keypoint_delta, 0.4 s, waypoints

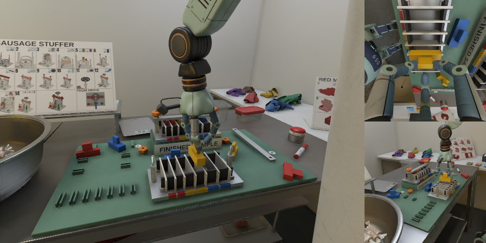R 54 228 458, 15 99 4, 25 -8 97, 29, tips 0 -25 146, 21 13 147, -15 9 144. Base. Camera 1225, 1 35 94, 100 -2 0

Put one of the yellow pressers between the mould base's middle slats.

R500510500501499515493501485t500506498i495493498m500500500 B500500500
